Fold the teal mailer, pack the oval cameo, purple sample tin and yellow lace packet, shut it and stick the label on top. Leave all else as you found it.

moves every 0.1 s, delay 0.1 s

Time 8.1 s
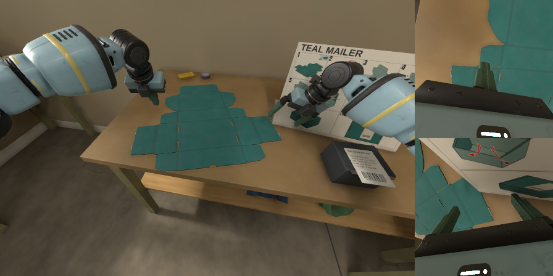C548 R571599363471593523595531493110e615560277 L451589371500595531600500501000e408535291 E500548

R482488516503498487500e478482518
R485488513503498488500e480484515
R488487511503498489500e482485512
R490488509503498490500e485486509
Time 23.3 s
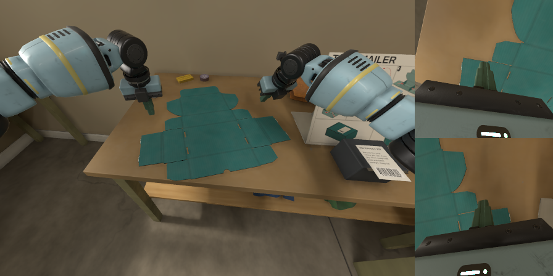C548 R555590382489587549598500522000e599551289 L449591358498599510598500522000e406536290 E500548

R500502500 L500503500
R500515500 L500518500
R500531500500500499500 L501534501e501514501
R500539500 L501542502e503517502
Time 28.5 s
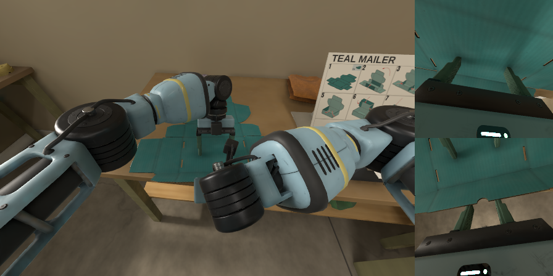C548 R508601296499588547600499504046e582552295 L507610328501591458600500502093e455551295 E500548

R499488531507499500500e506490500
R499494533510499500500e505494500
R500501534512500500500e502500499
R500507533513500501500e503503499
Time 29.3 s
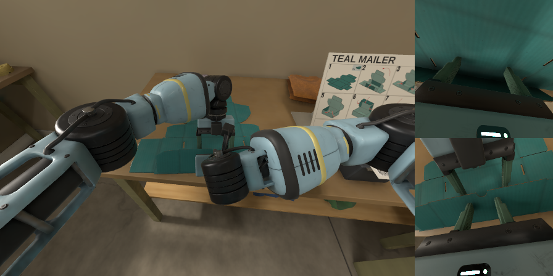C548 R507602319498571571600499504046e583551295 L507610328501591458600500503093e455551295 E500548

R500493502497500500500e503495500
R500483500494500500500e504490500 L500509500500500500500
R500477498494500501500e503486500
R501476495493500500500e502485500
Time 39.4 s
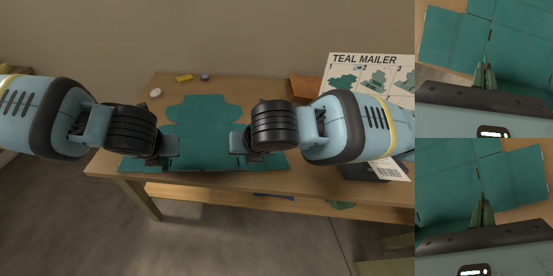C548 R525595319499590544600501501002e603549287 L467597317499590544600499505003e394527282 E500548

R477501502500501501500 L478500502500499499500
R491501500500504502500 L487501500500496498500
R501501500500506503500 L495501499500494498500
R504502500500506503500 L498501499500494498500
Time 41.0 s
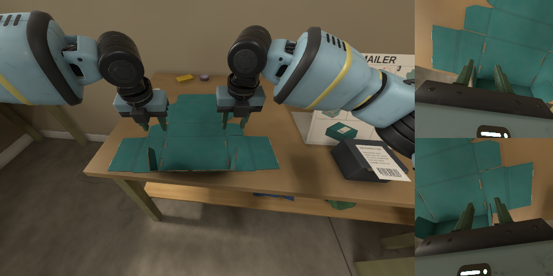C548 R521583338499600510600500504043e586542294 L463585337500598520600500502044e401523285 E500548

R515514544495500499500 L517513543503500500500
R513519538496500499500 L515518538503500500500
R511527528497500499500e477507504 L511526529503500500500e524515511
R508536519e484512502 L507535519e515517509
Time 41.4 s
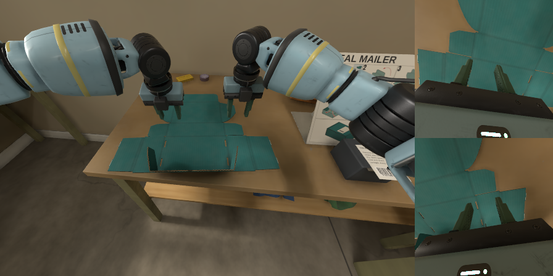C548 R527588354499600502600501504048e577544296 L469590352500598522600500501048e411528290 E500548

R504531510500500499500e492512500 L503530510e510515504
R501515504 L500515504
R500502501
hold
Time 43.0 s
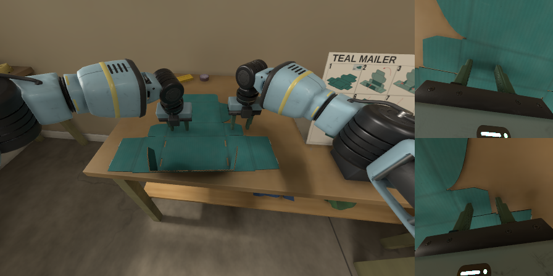C548 R532609359499600500600501503048e576553295 L472610357499597524600500503048e417538294 E500548

L500504500
R500503500
hold
hold
R501503500500500505500 L500507500
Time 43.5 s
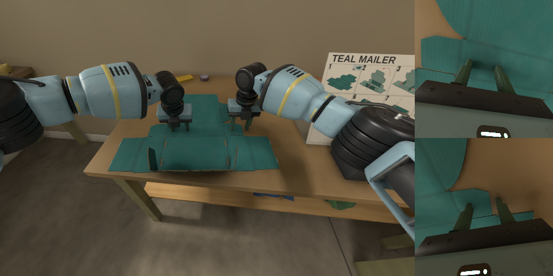C548 R532610359499600500600501503048e576554296 L473611358499597524600500503048e418539294 E500548

R501503500500500510500 L500509500
R495502500499500508500 L500510500
R489503500
R484503500
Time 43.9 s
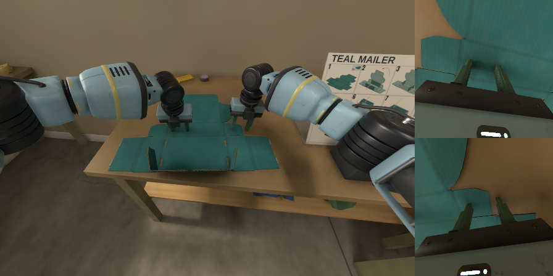C548 R531610359490599500599510503049e579555295 L472611358499597525600500503048e418539294 E500548

R484502500
R489500500
R489498500
R489495500
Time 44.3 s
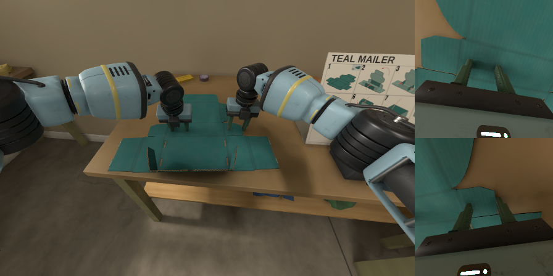C548 R528610359491600500600509503050e576555295 L472611358499597525600500503048e417539294 E500548

R489492500
R490490500
R489489500
R487489500e497491501
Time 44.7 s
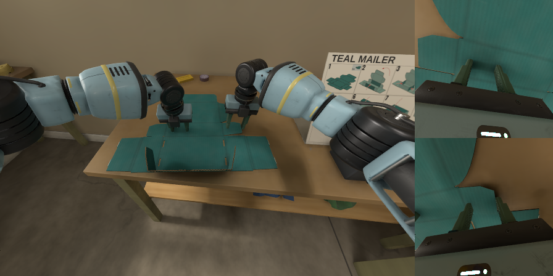C548 R527606359491600500600509503050e575554296 L472611358499597525600500503048e417539294 E500548

R486489500
R485488500500499503500
R484489499500499505500
R485492499
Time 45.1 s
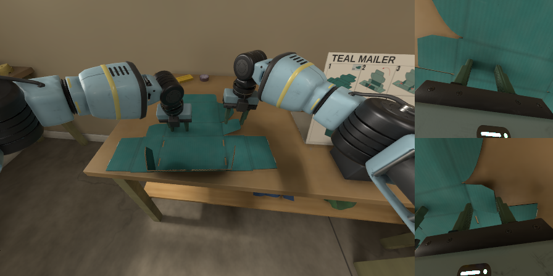C548 R524600359490599500599510503050e574549297 L472611358499597525600500503048e417539294 E500548

R489496500499499506500
R501494500499499513500
R515493501499500520500
R525505502499500522500
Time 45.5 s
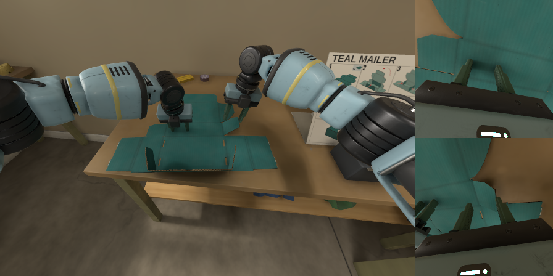C548 R526596359474597499597526503048e582551295 L473611358499597525600500503048e418539294 E500548

R525521501500500520500
R513528501500500514500
R501524501499500508500
R486515501
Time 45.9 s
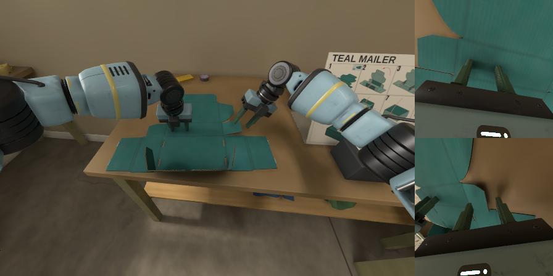C548 R532604359454589499589546503048e591559291 L472611358499597525600500503048e418539294 E500548

R479506501500500501500
R482499500
R492493501
R491485501e497490503
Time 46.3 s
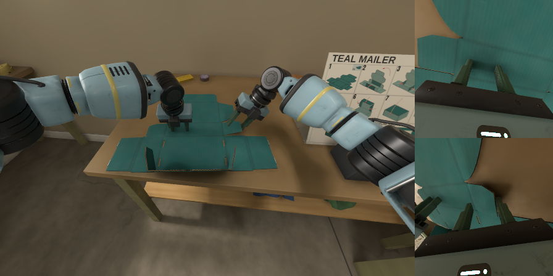C548 R526606359453588498588547503049e588562292 L473611358499597525600500503048e418539294 E500548

R486479501e495487503
R482479500e491488505
R479483500
R476487501
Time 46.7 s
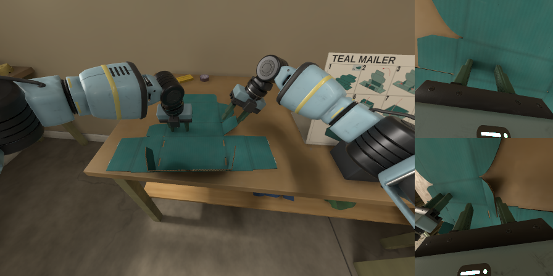C548 R518596358453588498588547503048e584557294 L472611358499597525600500503048e418539294 E500548

R474492501500500499500
R473498501
R473504500500500499500
R475510500
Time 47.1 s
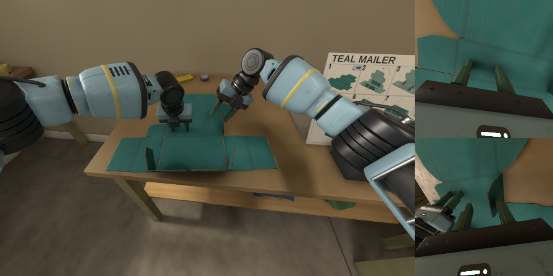C548 R508594358454589498589546503048e577555295 L473611358499597525600500503048e418539294 E500548

R477516500500500499500
R481521501
R485523501500500499500
R492515501
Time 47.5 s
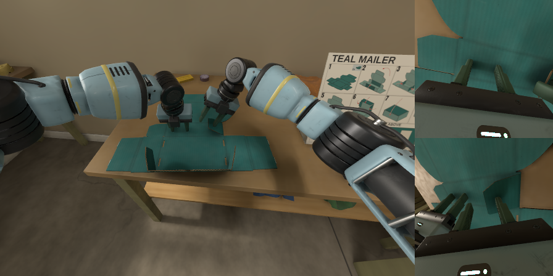C548 R499601358455589498589545504048e569557296 L473611358499597525600500503048e418539294 E500548

R498504501500500499500
R502491501500500498500
R505482501500500496500
R507477501500501494500e500479504
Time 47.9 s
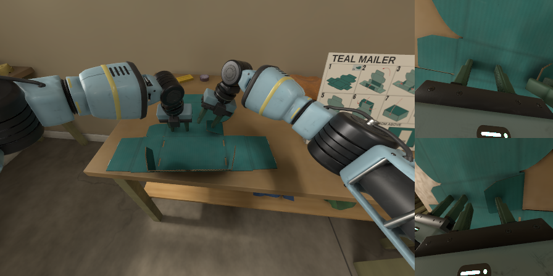C548 R498601358458591499591542504048e566557296 L472611358499597525600500503048e418539294 E500548

R508476502500500493500
R509477502500500492500
R509480501500500491500 L500508499
R506487501500500494500 L495496499496500500500
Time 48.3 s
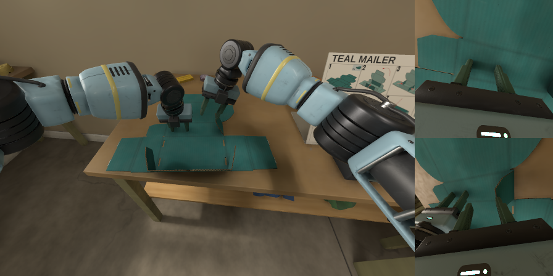C548 R502590358469595499595531503048e565549297 L472611358499597525600500503048e418539294 E500548

L489485499492500500500e499490499
L478482500491500500500
R499503499501500499500 L468489499492500500500
R499517500507501492500 L461497499492500499500
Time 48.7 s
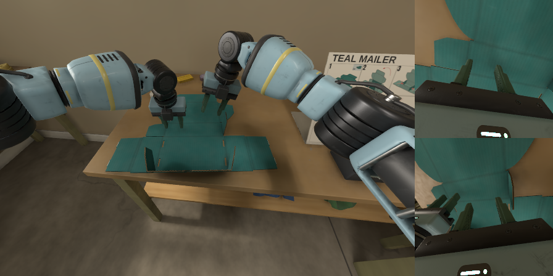C548 R503588358472596500596528504048e564546297 L463605357499599513600501503048e414537293 E500548

R500531501513502485500 L458501499492500499500
R501537500516502483500 L457503499492500500500
R501533500515502484500 L460503499493500500500e487501495
R500520500509501490500 L476502499496500500500e493498497
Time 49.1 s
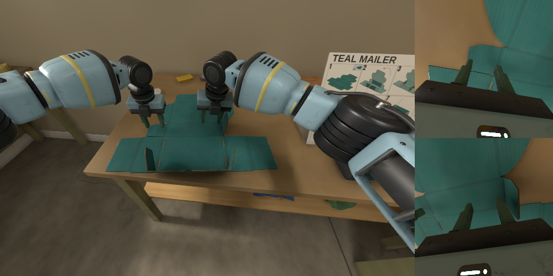C548 R503601358493598519600507504048e565549297 L447606357500600502600500503048e408539291 E500548

R500507500 L492500500e499500501
hold
hold
hold
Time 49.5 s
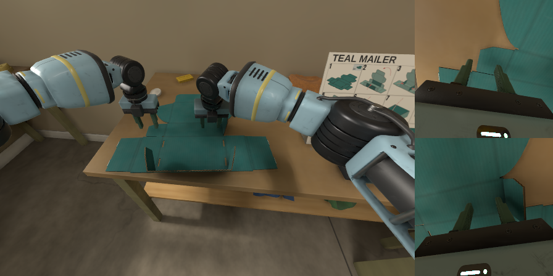C548 R503604358498597524600501504048e564550296 L443606356500600500600500503048e406538290 E500548

hold
R499508500 L500506500500500497500
R499515500500501499500 L499511501500500494500
R498518500 L498514501500500493500
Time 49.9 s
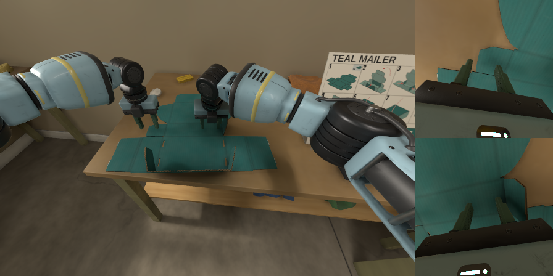C548 R503607358499597524600500503048e563552296 L443609357504600500600496503048e405540290 E500548

R498516500 L499513501500500494500
R500510500e499502500 L506508500500500496500
L513503501
L516502501
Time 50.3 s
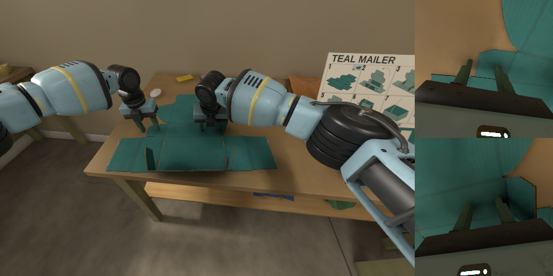C548 R502609358499597525600500503048e563553297 L444611357510600501599490503048e404543290 E500548

L514501501
L511499501
L511497501
R499511500500500500500 L511494501
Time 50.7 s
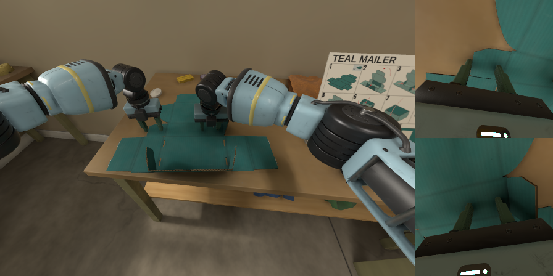C548 R503609358499597525600500503048e563552297 L447611357508600500600492503049e407543291 E500548

L510492500
L510491500
L512490500
L513489500
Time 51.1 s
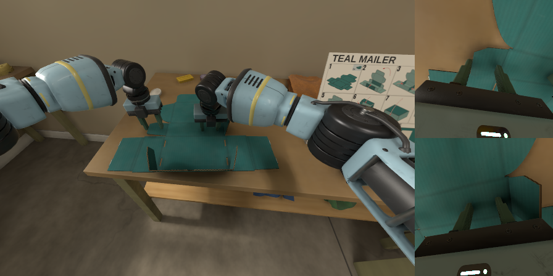C548 R503609358500597525600500503048e563552297 L448608357508600501600492503049e407541291 E500548

L515489500
L517489500499501497500e506494502
L517490500499501495500e505494502
L516494500
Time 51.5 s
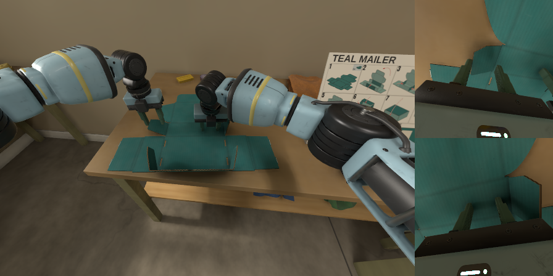C548 R503609358500597525600500503048e564552297 L451601358509600500600491503050e408538291 E500548

L512497500500501494500
L499495500500501487500
L485494500500500480500
L475506501500500477500
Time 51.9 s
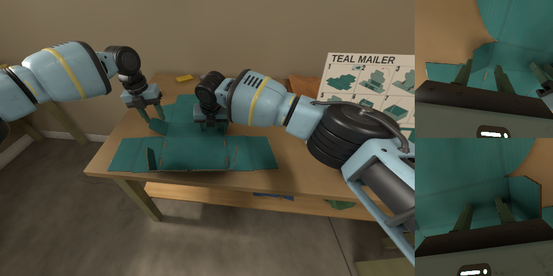C548 R502610358499597525600500503048e563552297 L451598357521598500598479502048e405538290 E500548

L476520501500500479500
L487528501500500485500
L500525501500500492500
L513515501500500497500e504506502
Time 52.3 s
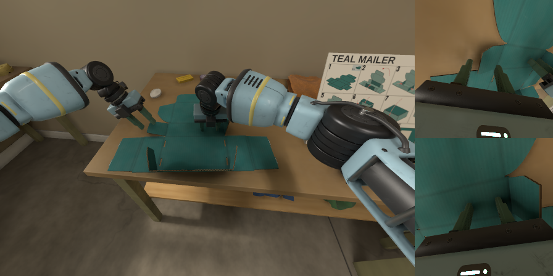C548 R502610358500597525600500503048e563552297 L443606357545589501589455502048e394548284 E500548

L520505502
L516497502
L508493501
L509486501
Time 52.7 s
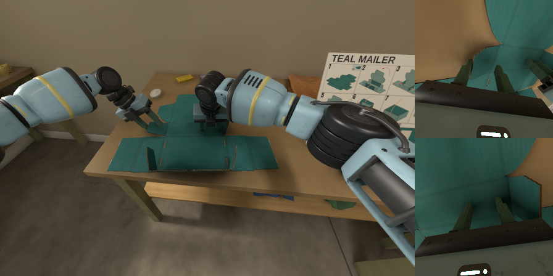C548 R502609358500597525600500503048e563552297 L450606357547588501588453502048e397549286 E500548

L513481501
L518479501
L520482501
L523487501
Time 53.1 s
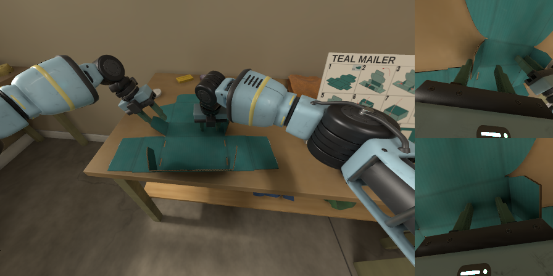C548 R502609358500597525600500503048e563552297 L456599357547588501588453502048e398546287 E500548

L526492502500500501500e515492508
L528499502e516494507
L527505502500500501500
L525511502
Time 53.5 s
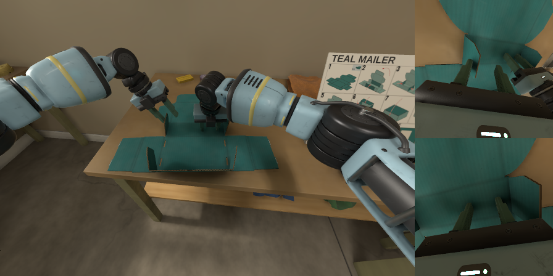C548 R502610358500597525600500503048e563552297 L467596358546589501589454502048e404543290 E500548

L523516501499500501500
L519521501
L515523501500500501500
L507515502
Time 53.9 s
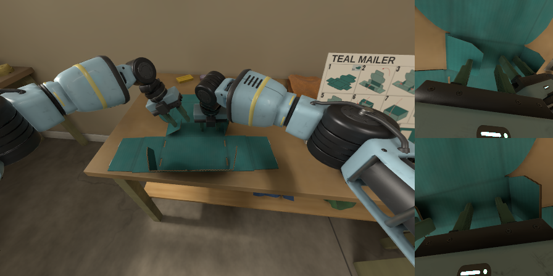C548 R502610358500597525600500503048e563552297 L477603358544590501590456502048e411546292 E500548

L501504502
L497492501500500502500
L494482501500500505500
L493477501500500507500e502479501
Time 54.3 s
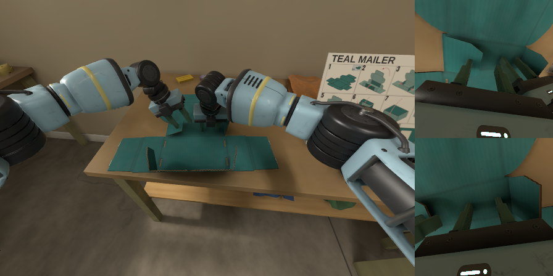C548 R502610358500597525600500503048e563552297 L477603358542591501591458502048e413546293 E500548

L493477501499500507500e504477500
L492477501499500508500e506481501
R499507499498500500500 L489479501500500510496e506483501
R498490499496500500500 L479489504499500514500e510486502
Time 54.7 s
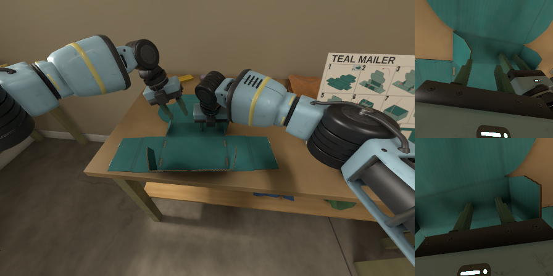C548 R502609358500597525600500503048e563552297 L474592358531595501595469502048e414538293 E500548

R497470499493500500500 L470497507498500517497e514489503
R501455500490500500500 L466501507497500518496e517491503
R506455497487500500500 L467500506497500517500
R517463493485500500500 L480501504498501511500
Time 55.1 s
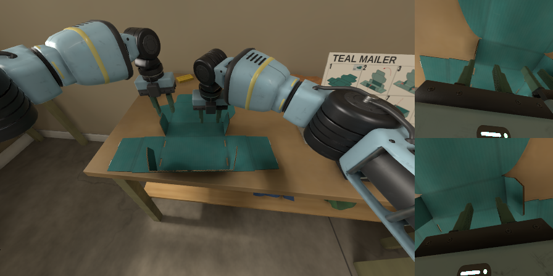C548 R503596358500599513600500503048e559546297 L461590360506600497600494503040e420533294 E500548

R527471488483500499497 L493502502
R535477482483500499500
R536483478485500500497
R524491485490500500500
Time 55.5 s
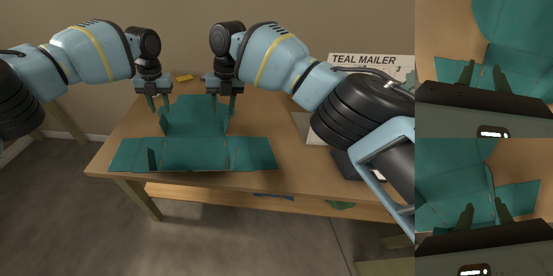C548 R515584351501599489600500503042e559540297 L457591361500600496600500502040e423532294 E500548

L501500500
R499500499
hold
L500502500
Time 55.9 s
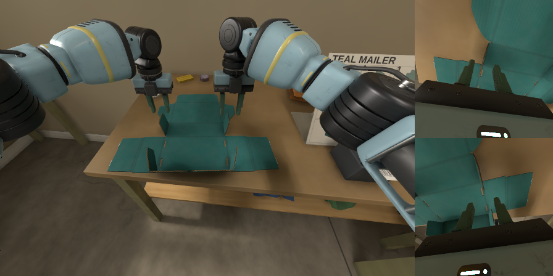C548 R519582349501598483600500503042e564540297 L457591361500600496600500502040e423532294 E500548

R500501500500500500497 L501512500501499500500
L501524501501499500494
L501529502
L501527502500500499466
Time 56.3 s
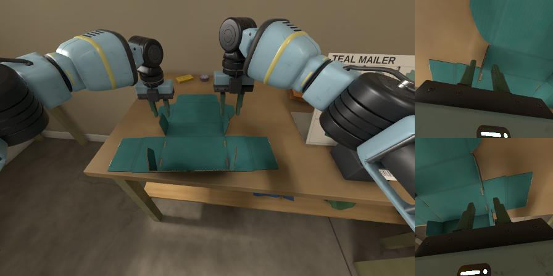C548 R519583349501598483600500503039e564540297 L458599361500600497600500503034e423537295 E500548

L503517500
L504506500
L504500500
L502500500502500501500
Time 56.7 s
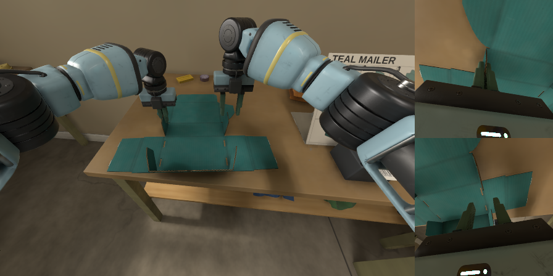C548 R519583349501598483600500503039e564540297 L459603361501600497600500503002e423539295 E500548

L500497498508500501500
L499495496515500501500e466484491
L499493494519499500500e463479488
L499493492522500500500e463482486
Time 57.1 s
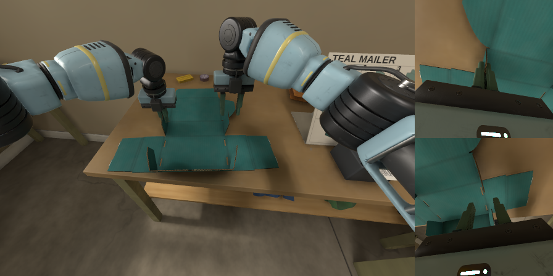C548 R519582349501598483600500503039e564539297 L459601360499599512600501503002e416535293 E500548

L500493490524500501500e467484485
L500494488526500501500
L501494488527501501500
L501496487527501501500
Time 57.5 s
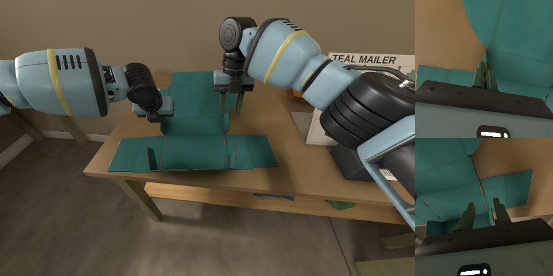C548 R519582349501598483600500503039e564540297 L459598355498588547600500504002e402528287 E500548

R500502501 L501497488525500501500
R500513501 L501498492516500500500
R499526500500500499495
R499532500
